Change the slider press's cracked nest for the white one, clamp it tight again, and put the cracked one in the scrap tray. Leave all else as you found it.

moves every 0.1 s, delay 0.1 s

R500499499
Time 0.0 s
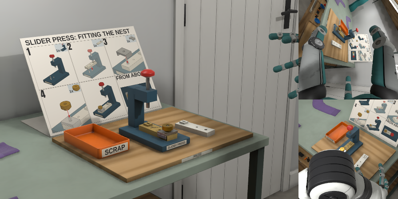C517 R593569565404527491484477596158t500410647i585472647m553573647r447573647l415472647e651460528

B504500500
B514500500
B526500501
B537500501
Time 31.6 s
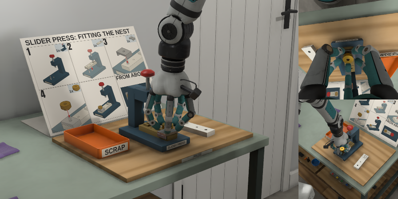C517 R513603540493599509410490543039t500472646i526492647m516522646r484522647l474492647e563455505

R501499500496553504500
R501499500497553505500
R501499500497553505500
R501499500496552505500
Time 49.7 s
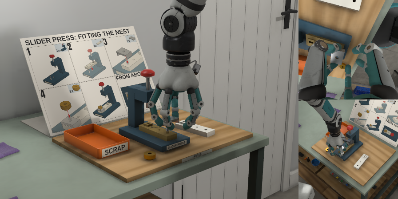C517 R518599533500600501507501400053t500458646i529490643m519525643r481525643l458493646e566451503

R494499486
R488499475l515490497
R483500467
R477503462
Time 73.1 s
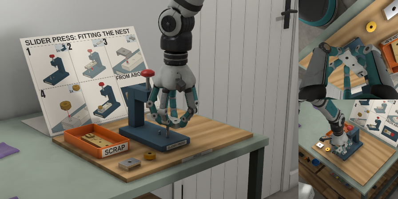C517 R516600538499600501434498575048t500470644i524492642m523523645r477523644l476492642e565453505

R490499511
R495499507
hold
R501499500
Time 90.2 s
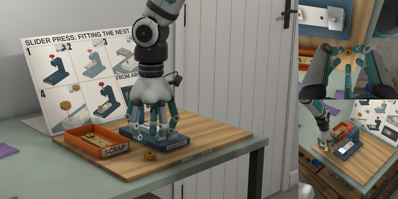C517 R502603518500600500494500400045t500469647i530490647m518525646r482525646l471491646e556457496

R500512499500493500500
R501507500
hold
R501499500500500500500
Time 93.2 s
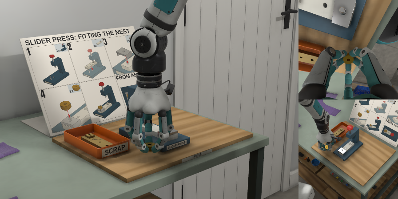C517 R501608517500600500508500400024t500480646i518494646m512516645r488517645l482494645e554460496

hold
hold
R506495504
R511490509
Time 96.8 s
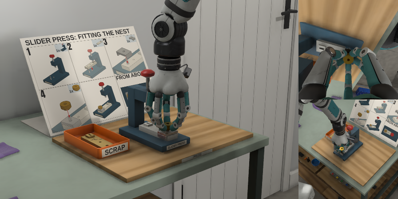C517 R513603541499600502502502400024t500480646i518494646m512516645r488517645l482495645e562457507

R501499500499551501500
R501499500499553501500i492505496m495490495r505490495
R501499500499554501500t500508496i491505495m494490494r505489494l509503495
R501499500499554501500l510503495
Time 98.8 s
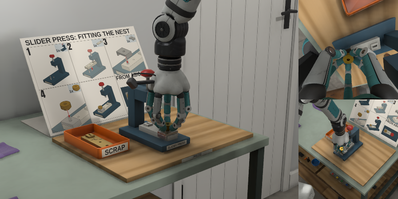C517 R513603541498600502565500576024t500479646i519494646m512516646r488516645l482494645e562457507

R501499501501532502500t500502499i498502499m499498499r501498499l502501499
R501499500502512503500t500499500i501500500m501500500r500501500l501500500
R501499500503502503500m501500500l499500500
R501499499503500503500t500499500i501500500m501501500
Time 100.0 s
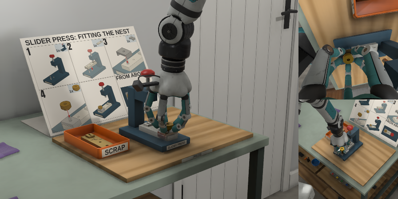C517 R513603540492599509529494596036t500474646i525492646m516521646r484521646l476492645e563455505

R501499500504447495500t500499500l498499501
R501500500504447496500i501500500
R501499500504447496500l499499500
R501499500504447495500
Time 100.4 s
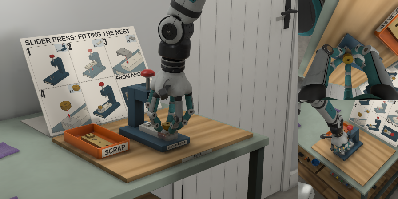C517 R512603540492599509453489587039t500473646i526491646m516522646r483522647l474492646e563455505

R501499500504446495500
R501500500504446495500
R501499500504447496500
R501499500504447496500m500501500
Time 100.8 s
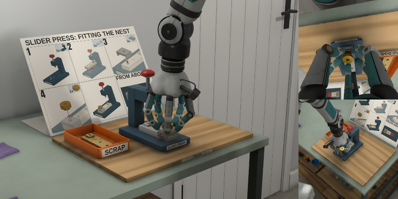C517 R512603540493599509404491527039t500473646i527491647m516522646r483522647l474491646e563455505

R501499500504447495500
R501499500504447495500
R501499500504447496500
R501499501504447496500
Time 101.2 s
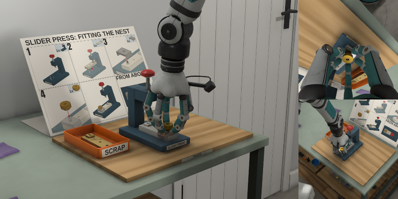C517 R512603540493599508413498451039t500473646i527491647m516523646r483522647l474491646e563455505

R501499500504447495500
R501499500504447495500
R501499500504446496500
R501499500504446496500
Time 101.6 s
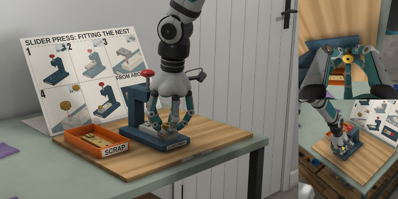C517 R512603540493599509473506404039t500473646i527491647m516523646r483522647l474491646e563455505

R501499500504447496500
R501499500503451496500
R501499500502469497500
R501500500501488499500
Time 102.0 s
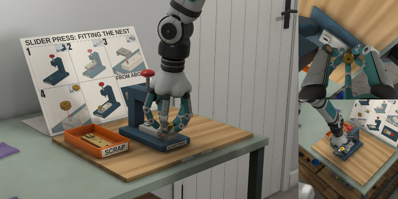C517 R512603540493599508544510411039t500473646i527491647m516523646r483522647l474491646e563455505

hold
hold
R501499501499500499500t500501500i499501500m500499500r501499500l501501500
R501498501498500498500t500504500i495502500m498496500r503496500l504502500
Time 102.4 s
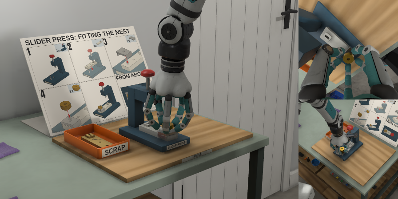C517 R512603540493599508548510413039t500473646i527491647m516523646r483522647l474491646e563455505

R501499501497501498500
R501499501497501498500t500504500i495501500m497497500r503496500l504501500
R501499500497500497500t500504500i495501500m497496500r503496500l504501500
R501499500497503498500t500504500i496501500l504501500
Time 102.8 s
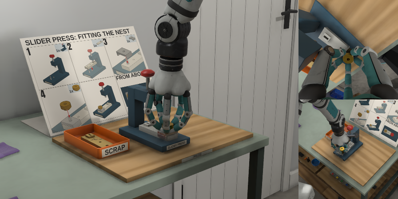C517 R513603541496600504548506412030t500477646i522493647m514519646r486518647l478493646e563456506

R501499500498521499500t500502500i499500499m499498500r501499499l502501500
R502499500498540500500t500502498i495502497m498497498r503496497l503501498
R501500500499550501500t500505497i492504495m495494496r506491495l508502496
R501499500499553501500t500507496i489506494m494492494r507489494l511502494
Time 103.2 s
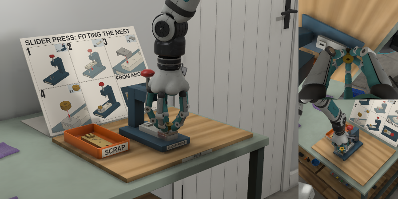C517 R513603540499600502511502401026t500479646i520492646m512516646r488517646l480494646e562457507

R501499500499554501500m495493495
R501499500499554501500l510502495
R501498500499554501500m496494496
R501498500499553501500
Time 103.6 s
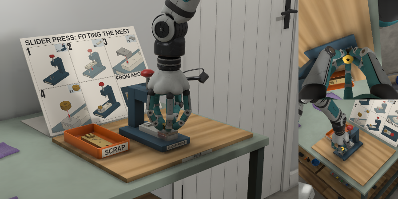C517 R513603540499600502437501422024t500480645i519493646m511516645r488517646l481494645e562457507

R502499500499553501500i491506495
R502499500499554501500
R502499500499554501500
R501499500499554501500
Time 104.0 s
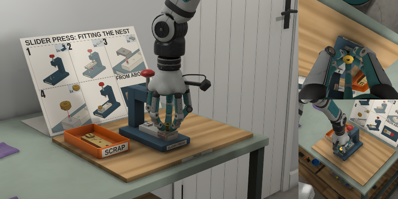C517 R513603541499600502401499490024t500480645i519493646m511516645r488517646l481494645e562457507

R501499500499554501500
R501498500499554501500
R502499500499553501500i491506495r506489493l509500495
R502499500499553502500
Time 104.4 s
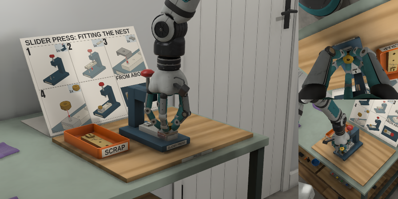C517 R513603541499600502423498564024t500480645i519493646m512516645r488517646l481495645e562457507

R501498500500554502500
R501498500499554501500
R501498500499554501500
R501499500499554501500
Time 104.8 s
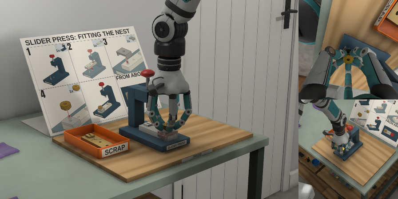C517 R513603541499600502491498600024t500480645i519494646m512516645r488517646l481494645e562457507

R501498499499553501500
R501498500499553501500
R501499500500554501500
R502498499500552502500t500504498i492505496m496494497r505491495l507501497
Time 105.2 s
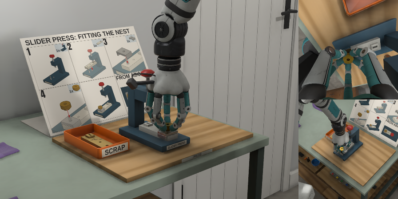C517 R513603541499600501564500577024t500480645i519494646m512516645r488516646l481494645e562457507

R502498499501534502500t500502499i497502498m499498499r502497498l503500499
R501498499502513502500t500499500i500500499m500501500r500501500l499500500
R501498499503502503500i501500500
R502499499503500503500t500499500m500501500r499500500
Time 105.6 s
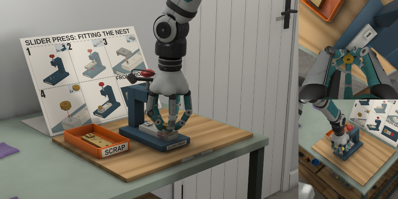C517 R513603540497600504589501545026t500479645i520493646m513517645r488518646l480494645e563456507

R502499499503500503500t500499500i501500500m500501500r499500500l499499500
R501499500503497502500t500497500i502500500m502502500r498502500l497499500
R501499500503480500500i503500499m502503499r498503500
R501499500503460497500l498499500
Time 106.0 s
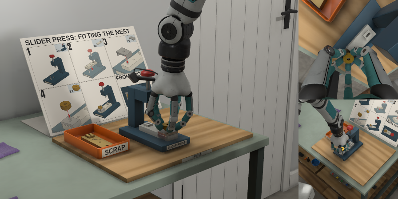C517 R513603540493599508587502550030t500477645i522492646m513519645r487519646l479493645e563455506

R501499500504450496500t500498500i503499500m502502500r498503500l497499501
R501500500504447496500t500498500m502502501l497499501
R501500500504447496500t500497501i502499501m501502502l497499501
R501499501504447495500
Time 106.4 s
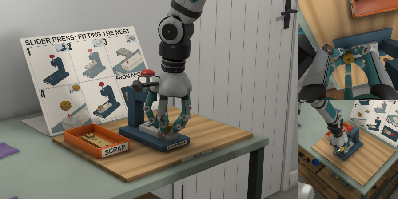C517 R513603540493599509531494595036t500474646i525492646m516521645r485522646l476492646e563455505

R501499501504447495500m501501501l498499501
R501499500503446496500i501500500
R501499500503446496500
R501499500504447496500
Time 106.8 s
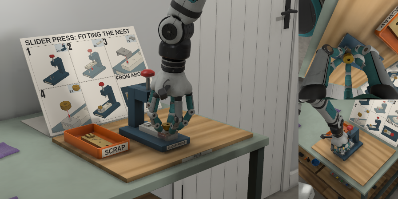C517 R513603540493599508455490589039t500472646i526492646m516522647r484522646l474492646e563455506

R501499500504447495500
R501499500504447495500
R501499500504447496500
R501499500504447496500
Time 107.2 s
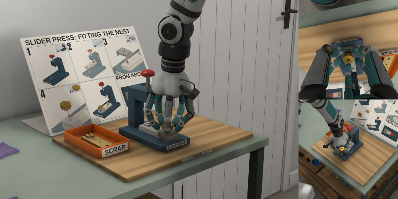C517 R513603540493599508405491530039t500472646i526492646m517522647r484522646l474491647e563455506

R501499500504447496500
R501499500504446496500
R501499500504446495500
R501499500504447495500
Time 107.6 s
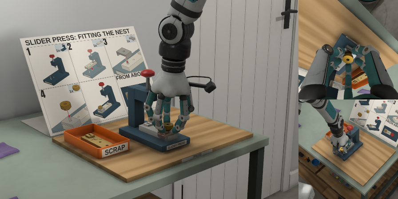C517 R513603540493599508412497453039t500472646i526492646m517522647r484522646l474491647e563455506

R501499500504447496500
R501499500504447496500
R501499500504447496500
R501500500504447496500
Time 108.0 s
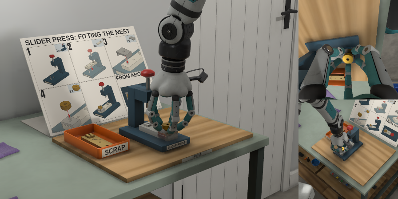C517 R513603540493599508470506405039t500472646i526492646m517522647r484522646l474491647e563455506

R501500500504447496500
R501499500504449496500
R501499500503466497500
hold
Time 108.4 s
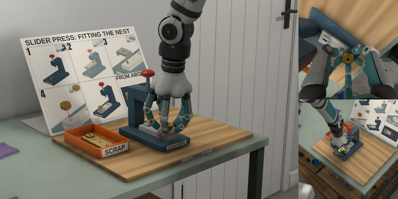C517 R513603540493599508543511410039t500472646i526492646m517522647r484522646l474491647e563455506

R501499500500498500500
hold
hold
R501499500499500499500t500501500i499500500m499499500l501500500
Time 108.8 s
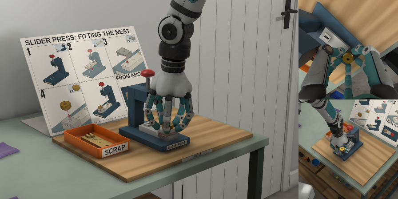C517 R513603540493599509547511413039t500472646i526492646m517522647r484522646l474491647e563455505

R501499501497500498500t500505500i496501500m497496500r502497500l505501500
R501499501497500498500
R500499501497500498500t500505500i496501500m497496500l505502500
R500499500497500497500t500505500i496501500m497496500r502497500l505502500
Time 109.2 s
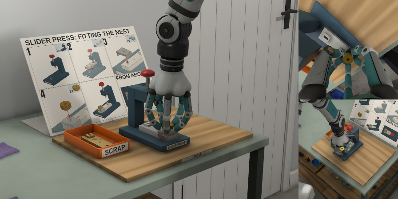C517 R513603540496600505548507412032t500477646i523492646m514519647r486520646l477492647e563455506

R501499500497504498500i496501500r502497500
R501500500498521499500t500499500i496501500r502497500l503501500
R501500500499540500500t500502499i498501499m498498499r501499500l503501499
R501500500499550501500t500505497i495503497m496495496r503496497l508501496
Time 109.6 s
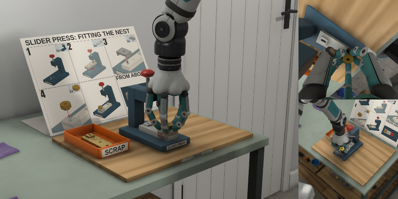C517 R513603541499600502529502404026t500478647i520492647m513517647r487518646l480494647e562457507

R501499500499553502500t500509496i490504494m493491494r506492495l512503494
R501499500499553501500t500509496i489505494m492490494r506491494l513503493
R501499500499553501500
R501499500499554501500i490504495
